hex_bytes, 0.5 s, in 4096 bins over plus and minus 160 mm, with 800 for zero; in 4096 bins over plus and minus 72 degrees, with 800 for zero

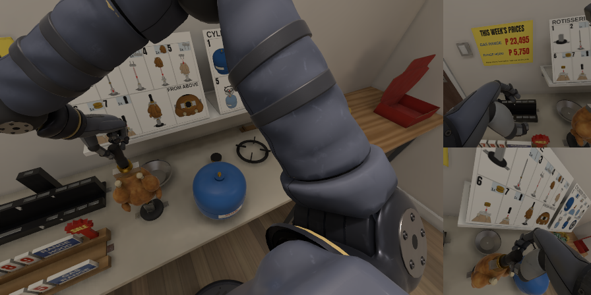R -280 317 308, -1 100 1, 22 0 98, 21, tips 14 30 123, 23 66 125, 6 65 124, -10 43 56, -22 41 51. L -484 324 151, 27 82 50, 70 19 -69, 53, tips 15 -13 124, 23 -81 125, 6 -81 125, -10 -41 66, -21 -39 60. Base. Head -40 45. Camera 663, 0 71 71, 100 0 0

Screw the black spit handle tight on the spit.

7ED7ED80C7FD7FEE19F0280080080080080080080080080080080080080080080080080080080080080071A800800800800800800800800800800800800800800800800800800800800
